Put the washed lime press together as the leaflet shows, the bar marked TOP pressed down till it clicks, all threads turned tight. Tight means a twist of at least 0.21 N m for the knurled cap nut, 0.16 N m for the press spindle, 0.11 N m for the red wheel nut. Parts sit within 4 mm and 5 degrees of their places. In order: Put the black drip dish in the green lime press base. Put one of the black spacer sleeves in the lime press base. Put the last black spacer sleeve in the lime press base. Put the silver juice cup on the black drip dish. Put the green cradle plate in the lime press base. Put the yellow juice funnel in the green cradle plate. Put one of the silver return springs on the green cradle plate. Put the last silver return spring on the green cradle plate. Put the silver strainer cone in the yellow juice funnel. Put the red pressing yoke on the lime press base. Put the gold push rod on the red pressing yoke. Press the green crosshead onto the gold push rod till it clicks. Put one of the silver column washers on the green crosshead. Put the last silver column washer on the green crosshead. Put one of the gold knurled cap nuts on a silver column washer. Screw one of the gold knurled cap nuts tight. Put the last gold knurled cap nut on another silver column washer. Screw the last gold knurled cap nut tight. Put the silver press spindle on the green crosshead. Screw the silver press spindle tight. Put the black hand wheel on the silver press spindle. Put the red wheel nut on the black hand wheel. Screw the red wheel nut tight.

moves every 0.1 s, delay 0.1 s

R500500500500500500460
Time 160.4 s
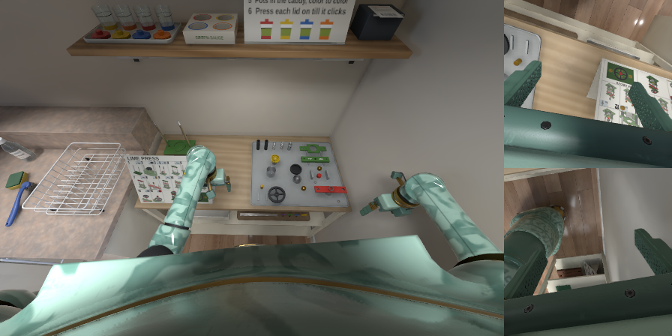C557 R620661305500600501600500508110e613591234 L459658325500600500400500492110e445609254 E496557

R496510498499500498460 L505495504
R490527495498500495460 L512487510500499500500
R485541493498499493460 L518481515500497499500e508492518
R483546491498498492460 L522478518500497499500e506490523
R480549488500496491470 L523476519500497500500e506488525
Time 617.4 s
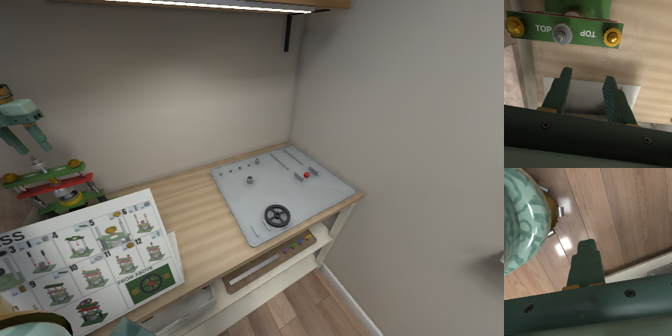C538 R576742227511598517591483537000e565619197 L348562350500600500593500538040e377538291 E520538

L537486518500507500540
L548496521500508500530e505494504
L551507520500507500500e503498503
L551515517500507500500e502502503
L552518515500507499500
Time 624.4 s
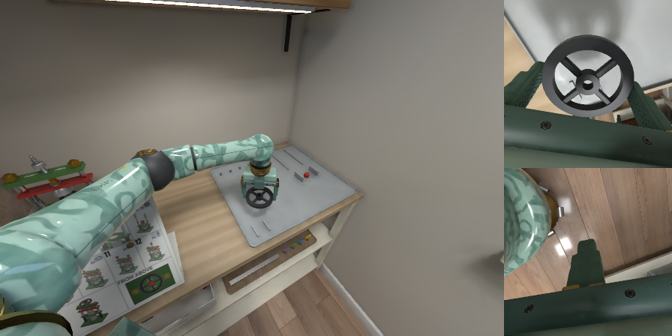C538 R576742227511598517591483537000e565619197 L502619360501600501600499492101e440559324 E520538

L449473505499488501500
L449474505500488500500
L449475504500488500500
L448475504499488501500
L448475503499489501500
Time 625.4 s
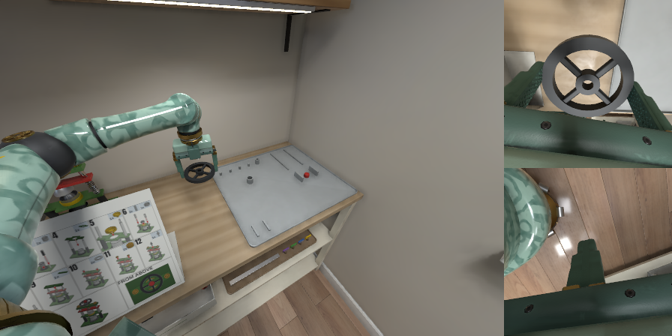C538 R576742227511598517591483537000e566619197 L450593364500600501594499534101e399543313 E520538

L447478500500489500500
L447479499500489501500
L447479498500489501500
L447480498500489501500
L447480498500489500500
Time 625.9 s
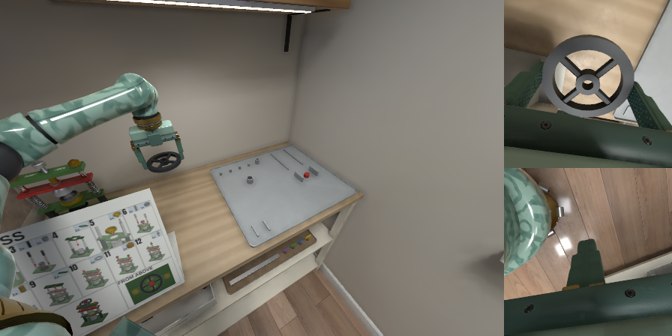C538 R576742227511598517591483537000e566619197 L422582364500600500586499551101e386539302 E520538

L447481498500489500500
L447481497500488501500
L447481496500488501500
L447482495500489501500
L447483495500489501500
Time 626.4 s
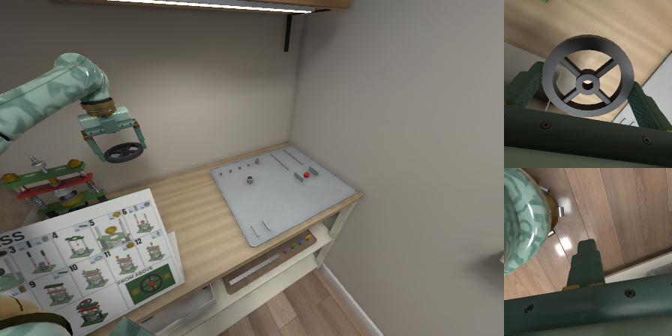C538 R576742227511598517591483537000e566619197 L394572362500600500573499568101e379537294 E520538

L446484494500488501500
L446484494500487501500
L446486493500486501500
L448488492500485501500
L459495493500485501500
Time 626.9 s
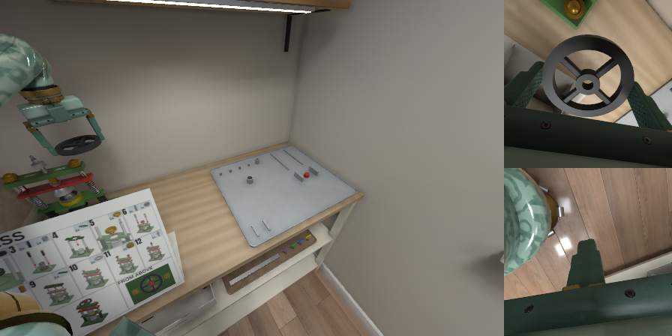C538 R576742227511598517591483537000e566619197 L366564359501600500556500583101e378535292 E520538

L472500495500487501500
L486501498500493501500
L496500500500497501500
hold
hold
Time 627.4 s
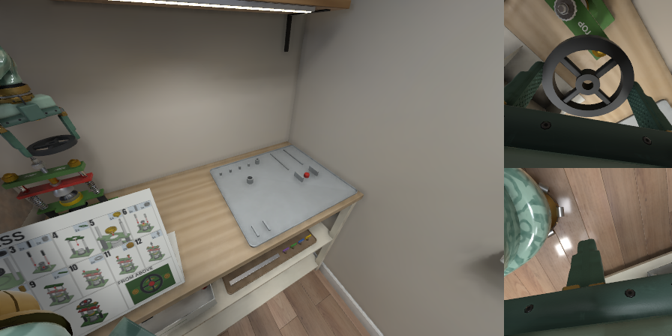C538 R576742227511598517591483537000e566619197 L353564356501600500541500591101e380534294 E520538

hold
B501507503
B502518509
B503528513
B503531515
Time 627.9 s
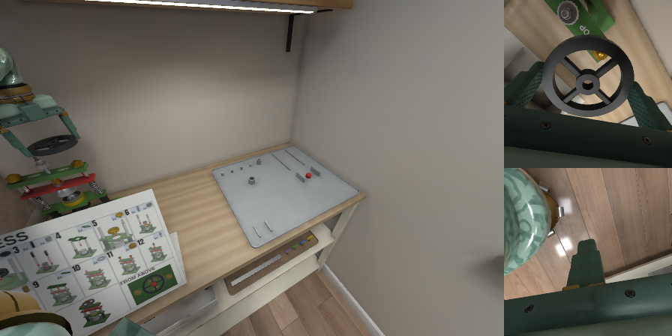C538 R575742228511598517591483537000e564619197 L353563357500600500540500592101e378534294 E520538

B502527513
B501517508
hold
L503497498
hold
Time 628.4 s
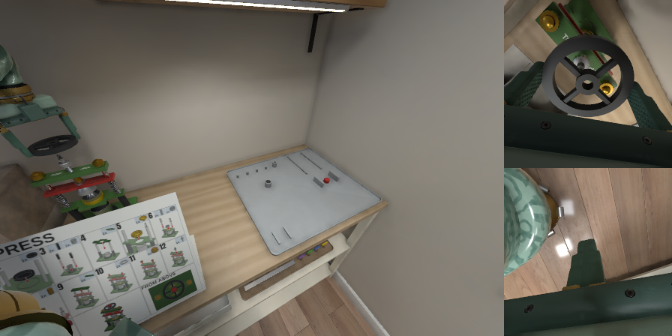C538 R577741227511598517591483537000e566619197 L354564356501600500540500591101e380534294 E520538

hold
hold
hold
hold
hold
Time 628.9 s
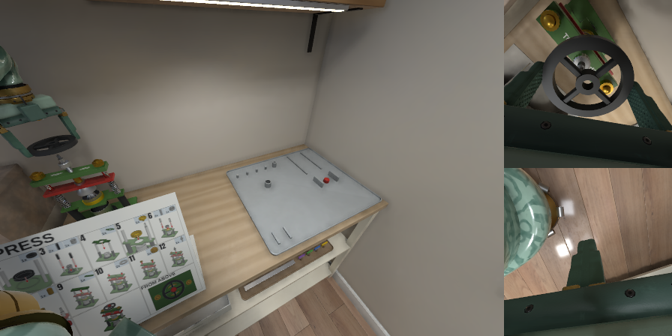C538 R576742227511598517591483537000e566619197 L353564356500600500540500592101e379534294 E520538

hold
L496502496
L493505493
L494508494499499500500
L497509497
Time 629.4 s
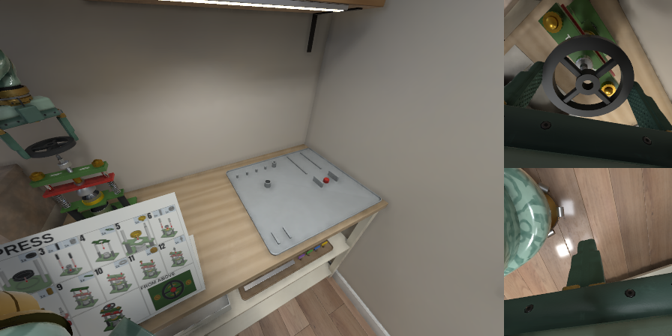C538 R576742227511598517591483537000e565619197 L352565355500600500540500591101e378535292 E520538

L500507499500500500500
hold
L500499499
hold
hold
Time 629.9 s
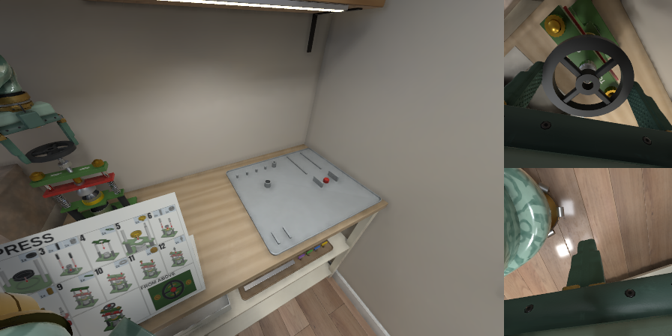C538 R576742228511598517591483537000e566619197 L351568354500600499540500592101e377536291 E520538

L500500500
L500501500
L501502500
L501502500
L500502499
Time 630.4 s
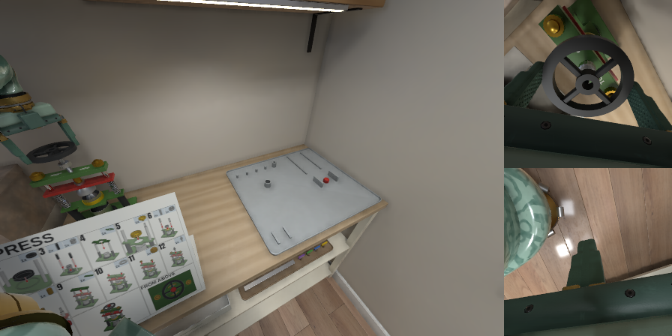C538 R576742227511598517591483537000e566619197 L351568354500600499540500592101e377536291 E520538

L500502499
L500502499
L500502500
L500504500
L500499500
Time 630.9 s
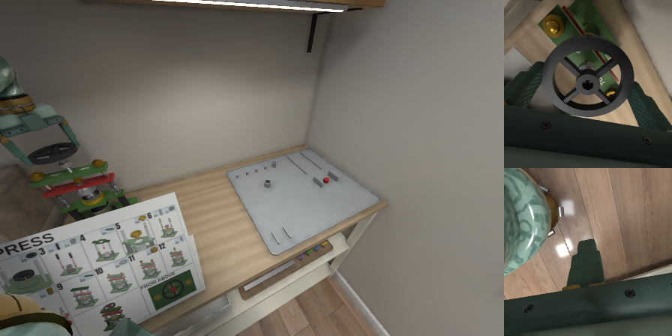C538 R576742228511598517591483537000e565619197 L351569354500600500540500592101e377536291 E520538

hold
hold
hold
hold
hold
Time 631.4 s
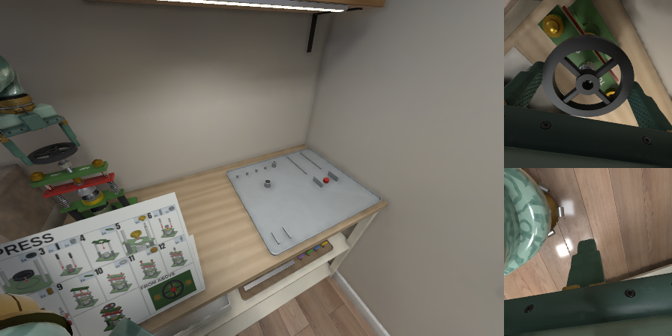C538 R576742227511598517591483537000e566619197 L351569354500600499540500592101e377536291 E520538

L500500500
L500501499
L500502499500500499500
L500503499
L500505500
L500500500500500500500
hold
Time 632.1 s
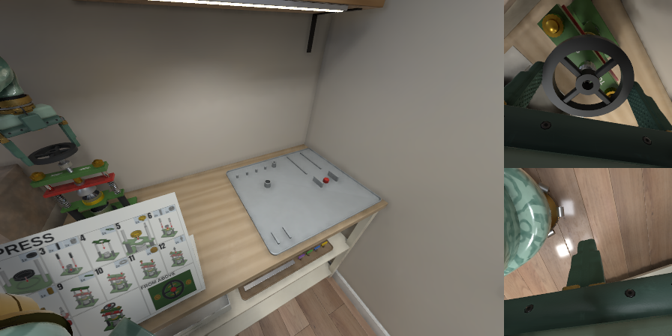C538 R576742228511598517591483537000e565619197 L351569355501600500540500592101e377536291 E520538

hold
hold
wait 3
L499500500499500500500
hold
hold
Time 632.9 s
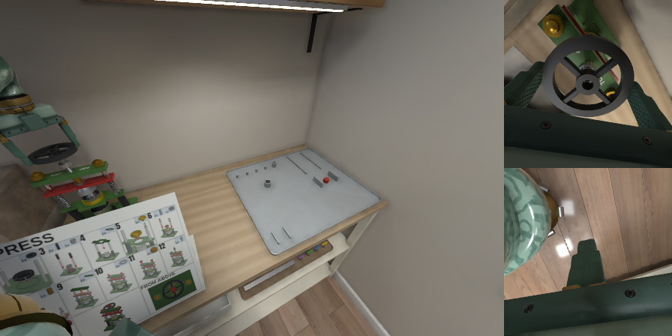C538 R576742227511598517591483537000e565619197 L351569355501600499540500592101e377536292 E520538

L499500499
hold
L500501498
hold
L501500499
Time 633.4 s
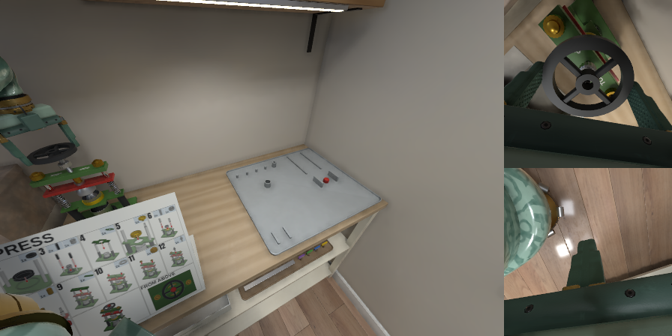C538 R576742227511598517591483537000e565619197 L351569354501600499540500592101e377536291 E520538

L502500500
hold
L501501501
L500500502
L499500501
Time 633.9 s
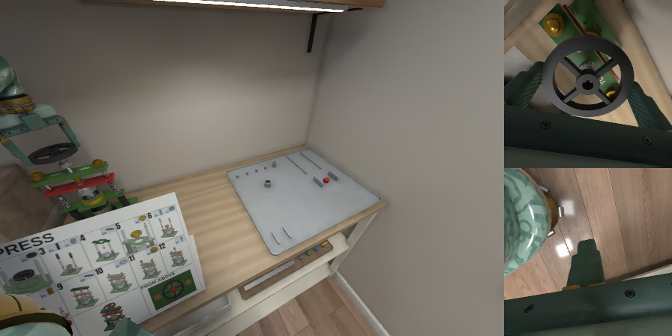C538 R576742228511598517591483537000e565619197 L351569354501600499540501592101e377536292 E520538

hold
hold
hold
L500501499500500501500
L500501498501500502500
hold
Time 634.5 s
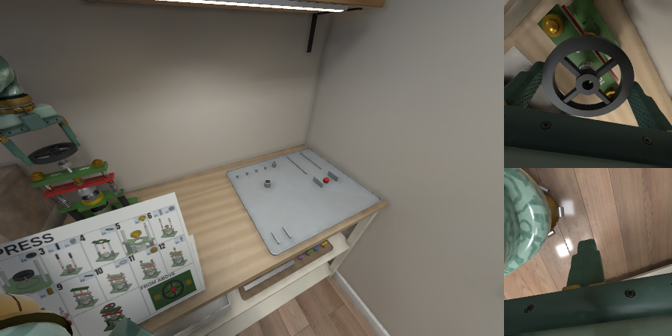C538 R576742227511598517591483537000e565619197 L351569354501600499540500592101e377536291 E520538

L499503498
L499505499
L500500500500500500500
hold
hold
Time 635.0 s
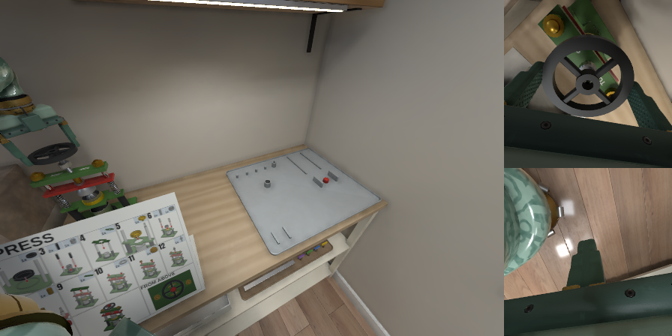C538 R576742228511598517591483537000e565619197 L351569354500600500540500592101e376537290 E520538

hold
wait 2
L499500499499500500500
hold
L500501500
L500502500
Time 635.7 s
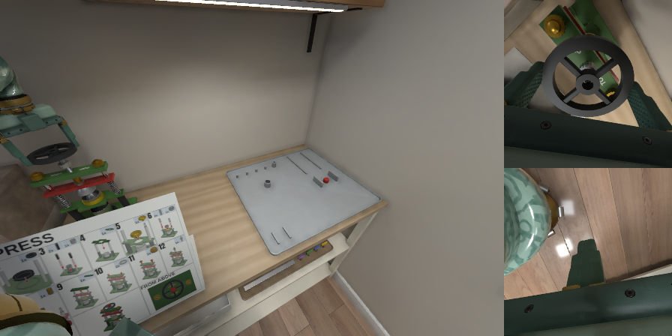C538 R576742227511598517591483537000e565619197 L351569354500600500540500592101e377536290 E520538

hold
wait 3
L501503500
L500502499
hold
L499502500
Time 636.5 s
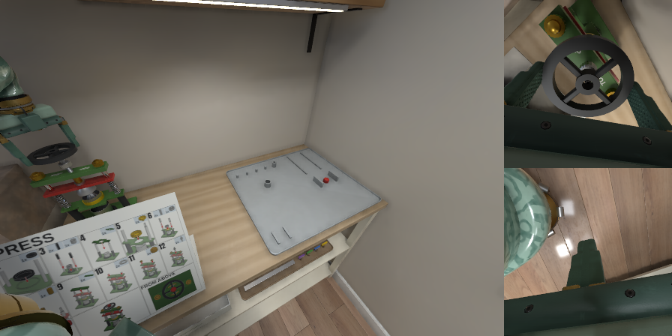C538 R576742227511598517591483537000e565619197 L351569354500600500540500592101e377537290 E520538

hold
L498502500
L499502501
L499503502
L500503501
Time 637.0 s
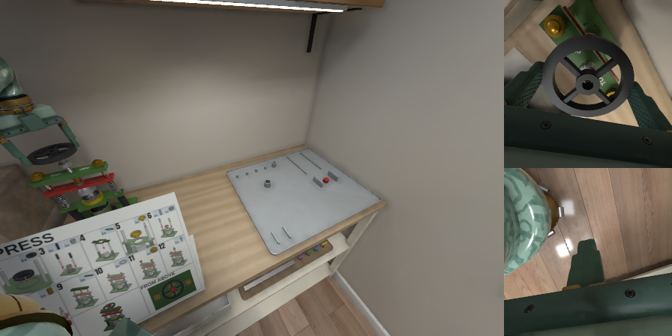C538 R576742228511598517591483537000e565619197 L351569354500600500540500592101e377536291 E520538

hold
L501502502
L501503501
L501502500
L501502498
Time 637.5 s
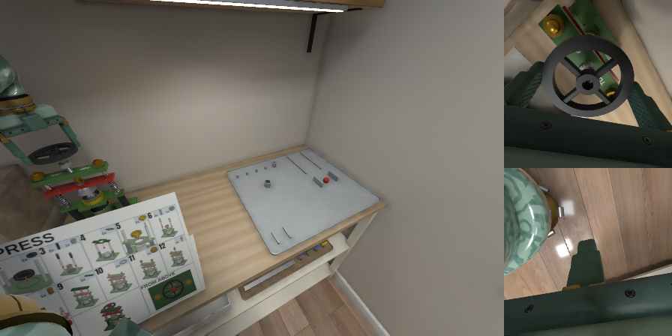C538 R576742228511598517591483537000e565619197 L351569354500600500540500592101e377536291 E520538

hold
L500503498
L498502497
hold
L497502498
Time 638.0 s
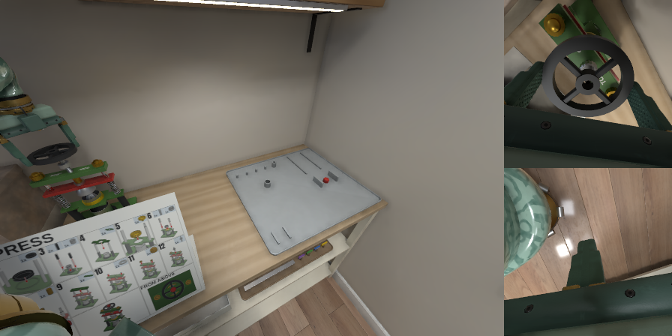C538 R576742227511598517591483537000e565619197 L351569354500600500540500592101e376537290 E520538

L496503499
L496502500
L496502500
L496503502
L498503502
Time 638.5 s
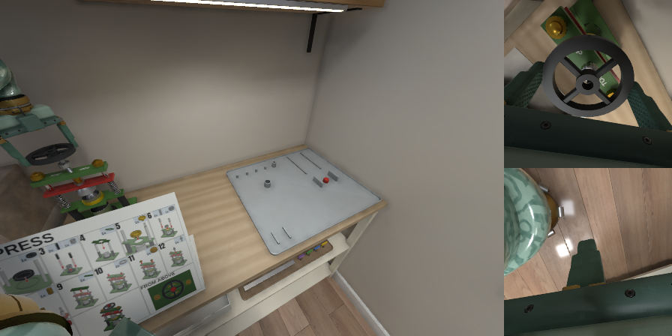C538 R576742228511598517591483537000e565619197 L350569354500600500540500592101e376537290 E520538

L499503503
L500502503
L501503504
L502503504
L503502503
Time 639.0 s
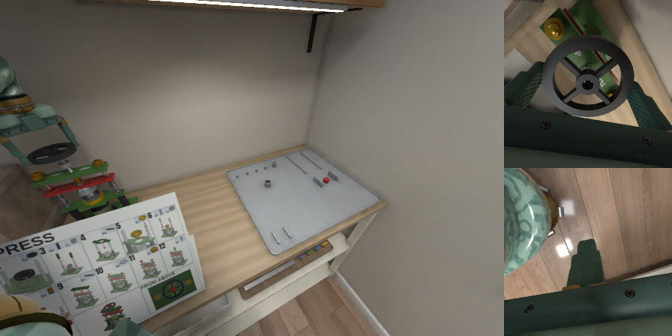C538 R576742228511598517591483537000e565619197 L350569355500600499540501592101e377536292 E520538

L503502503
L502503501
L503502500
hold
L502502499
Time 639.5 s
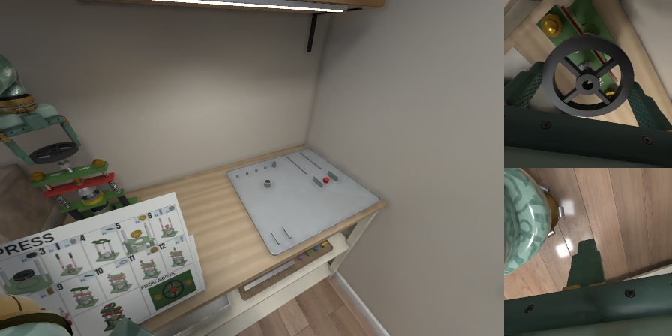C538 R576742228511598517591483537000e565619197 L352569355500600500540500592101e377536292 E520538

L501502498
L500502497
L500502497
L499503497
L499502497
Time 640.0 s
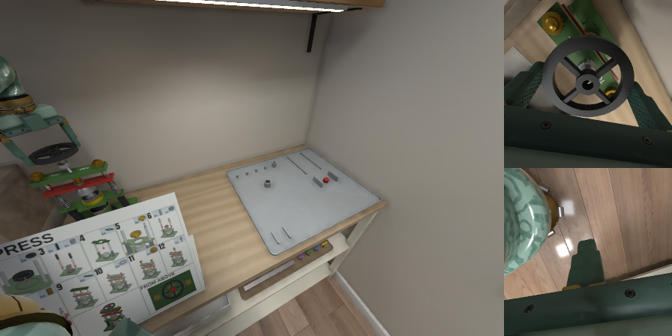C538 R576742227511598517591483537000e565619197 L352569354500600500540500592101e376537290 E520538

L499501499
L499501500
L500502500
L500502500
L500502500
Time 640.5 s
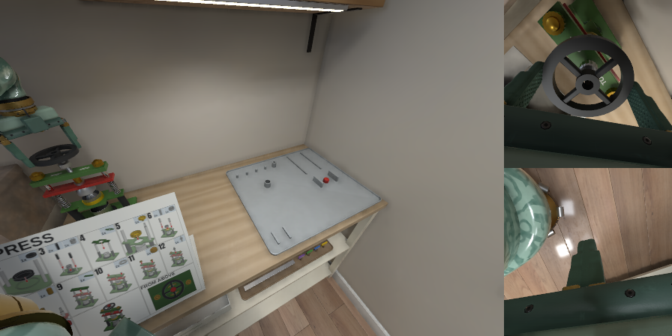C538 R576742227511598517591483537000e565619197 L352570354500600500540500592101e376537290 E520538

L500502500
L500502500
L500502499
L500502499
L500502500
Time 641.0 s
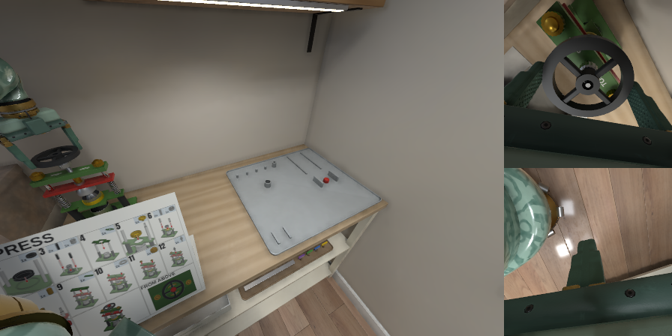C538 R576742227511598517591483537000e566619197 L352572354500600500540500592101e376538289 E520538

L500502500
L500503500
L500503500
hold
L500504500
hold
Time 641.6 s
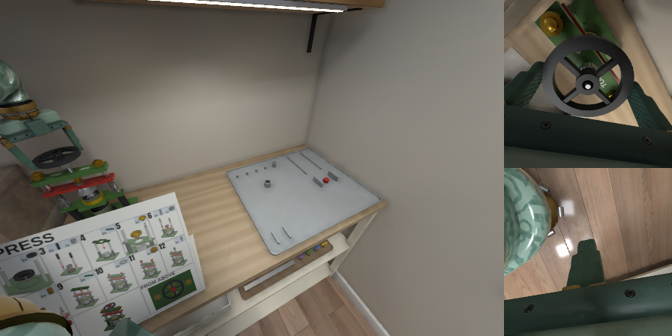C538 R576742228511598517591483537000e565619197 L352572354500600500540500592101e375538289 E520538

L499503500
hold
L499502500
L499500500500500500500
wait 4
L500500500
L501500500500504500500
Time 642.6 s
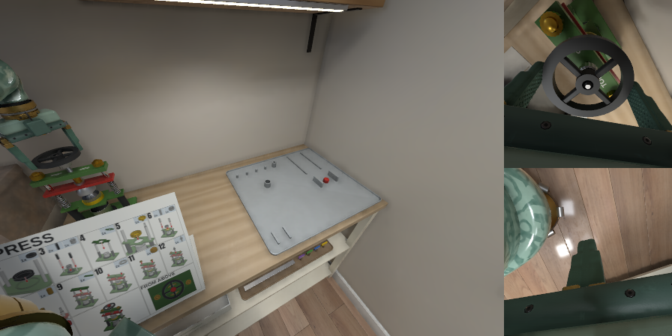C538 R576742227511598517591483537000e565619197 L352572354500600500540500592101e376538289 E520538

L502499500500507500500
L502499500500506500500
L501500500
L501501500
L500502500
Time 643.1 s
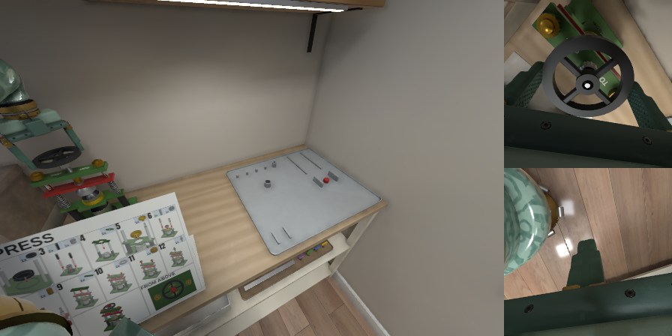C538 R576742227511598517591483537000e565619197 L353572354500600500546500589101e375538289 E520538

L500503500
L500503500
L500503500
L500503500
L500503500
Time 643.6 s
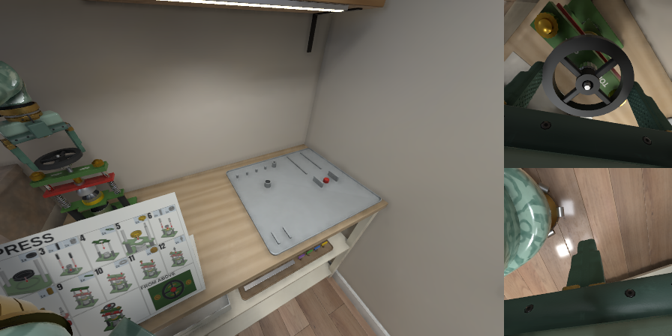C538 R576742228511598517591483537000e566619197 L353574354500600500546500589101e375538288 E520538

L500503500
L500503500
L500502500
L500502500
L500502500
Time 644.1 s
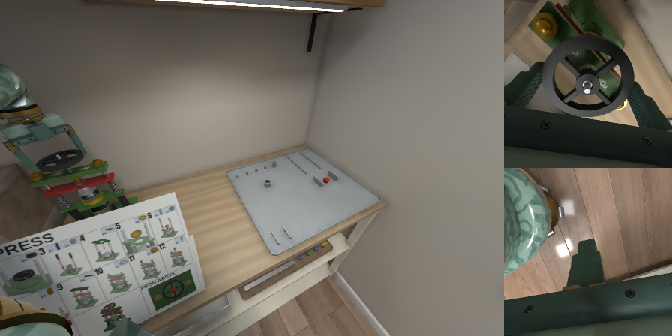C538 R576742227511598517591483537000e566619197 L353575354500600500546500589101e375539288 E520538

hold
L500499500
hold
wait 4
L500500500500500500510
hold
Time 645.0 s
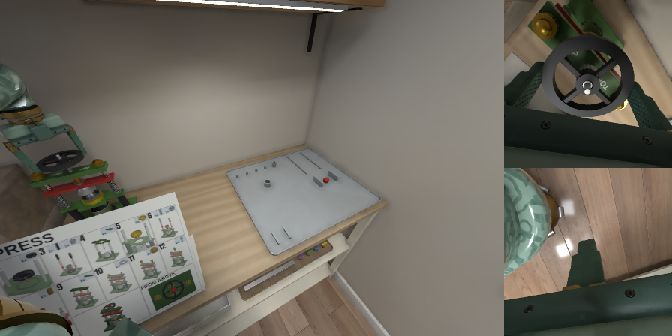C538 R576742227511598517591483537000e566619197 L353576354500600500546500589102e375539288 E520538

hold
hold
L500496499
L500488499
L500479500501500500500
L500472500
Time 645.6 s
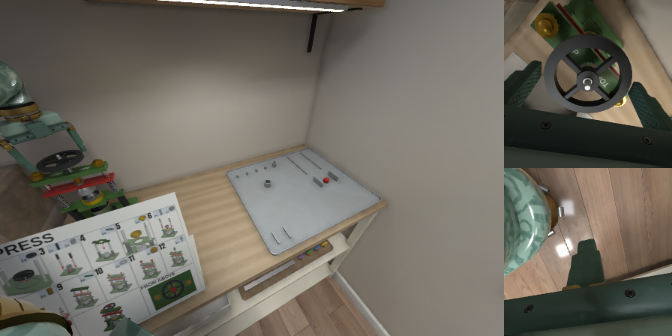C538 R576742227511598517591483537000e566619197 L353573354500600500546500589110e375538288 E520538

L500473500
L500485500
hold
hold
hold
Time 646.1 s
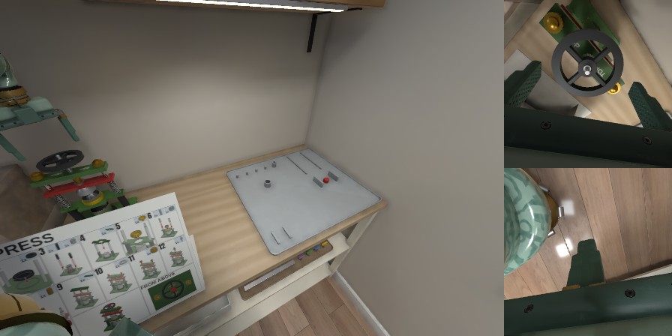C538 R576742227511598517591483537000e566619197 L353564354500600501546499589110e377536291 E520538

hold
B501499500
B504496499
B508492497
B512487495
B516482494
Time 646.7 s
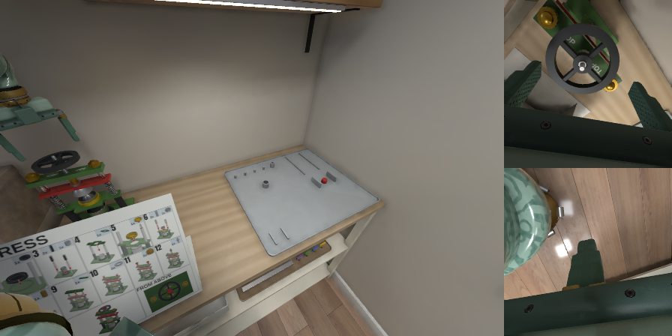C538 R577741228511598517591483537000e565619197 L353565354500600501546499589110e377536291 E520538

B521477493
B525473492
B528470490
B530467489
B533464489
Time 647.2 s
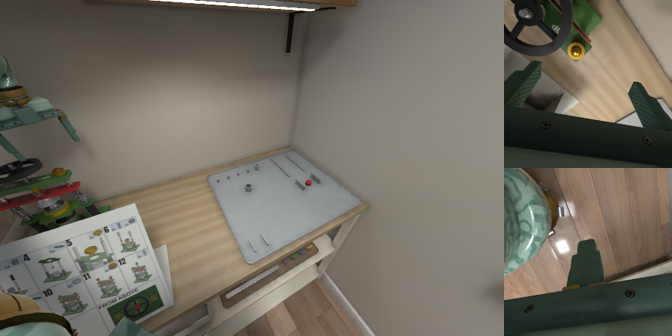C538 R576742227511598517591483537000e564619196 L353565354500600500546499589110e375536289 E520538

B535461488
B536460487
B537460487
B537460487
B537460487
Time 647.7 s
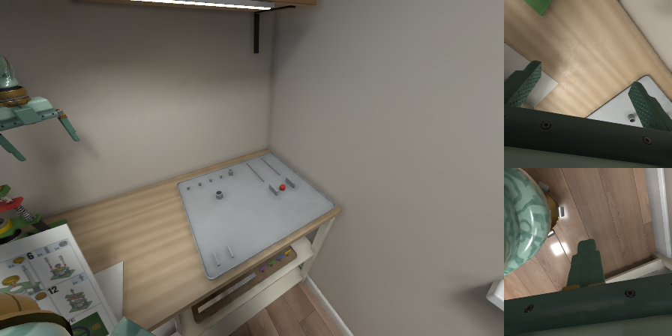C538 R576742228511598517591483537000e563619196 L353564354500600500546499589110e374536289 E520538

B536461488
B534462489
B531465489
B529468489
B526472491
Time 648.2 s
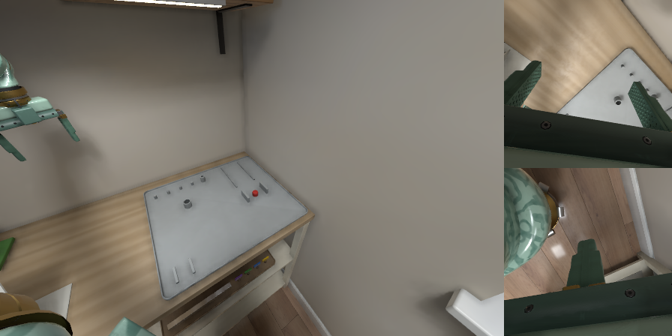C538 R576742227511598517591483537000e563619196 L353564354500600500546500589110e375536290 E520538

B523475492
B519479494
B515484495
B510489496
B505494498
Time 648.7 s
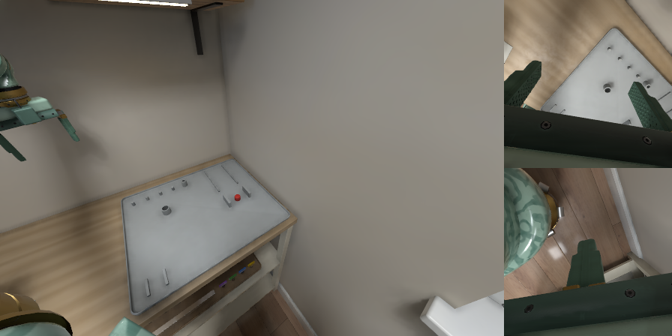C538 R576742227511598517591483537000e564619196 L353564354500600500546500589110e376536290 E520538

hold
hold
hold
hold
hold
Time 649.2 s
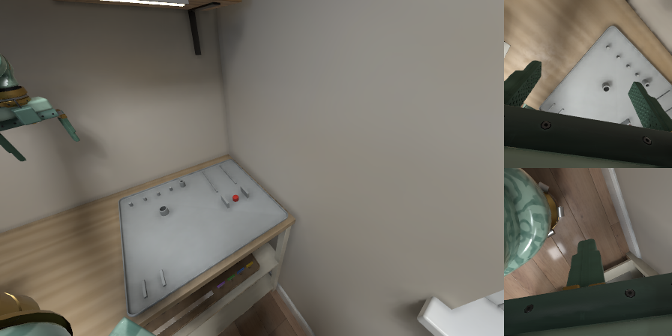C538 R576742227511598517591483537000e566619197 L353565354500600500546499589110e377536291 E520538

hold
hold
L515503501500504500500
L532507503500508500495
L544514504500509500500
